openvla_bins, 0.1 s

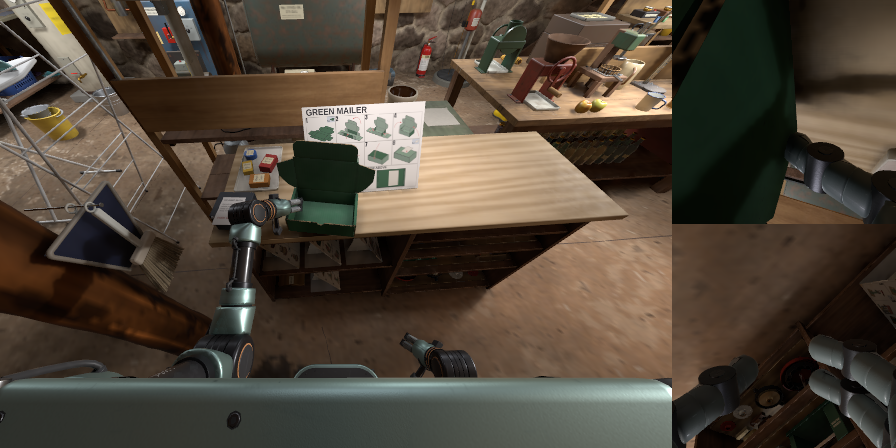R 248 395 710, -3 34 94, -77 -61 19, 30, tips 0 -24 146, 12 23 147, -12 23 147. L -147 -72 778, 31 -21 93, -95 -5 31, 3, tips 0 8 142, 12 -11 145, -12 -14 144. Base. Head 0 53. Camera 1484, 0 -60 -80

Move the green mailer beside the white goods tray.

128 128 128 128 128 128 61 128 128 128 128 128 128 128 128 128 123 126 130 125 129 128 0 128 128 128 128 128 128 128 128 128 128 128 128 128 128
